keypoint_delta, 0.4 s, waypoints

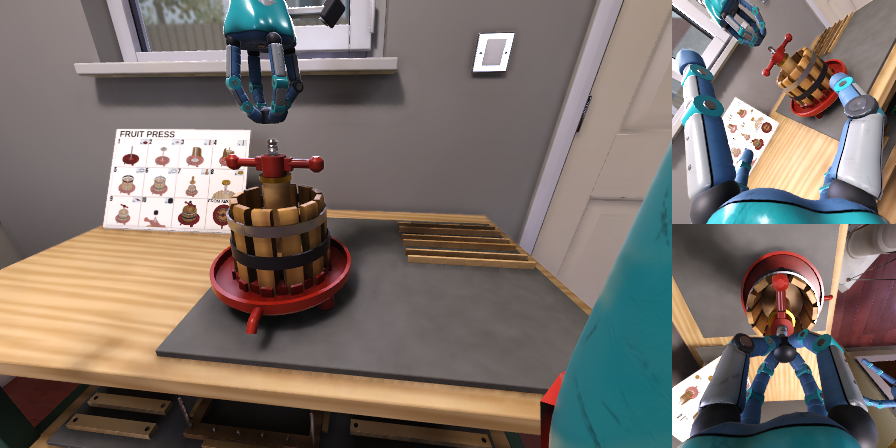R -90 3 373, 0 100 -1, -82 0 -58, 16, tips 0 -14 122, 15 0 123, 0 16 122, -14 0 123. L -282 82 163, 59 13 80, 80 8 -60, 120, tips 0 67 123, 93 0 112, 0 -66 123, -93 0 112. Base. Head -46 24. Camera 298, 0 41 91, 100 0 0

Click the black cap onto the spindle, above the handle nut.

R502508500486500492510499509t500528478i461500464m500461465r539500463 L500500500497499503504500498t500499500i503500497m500500500r497500497 B500500500
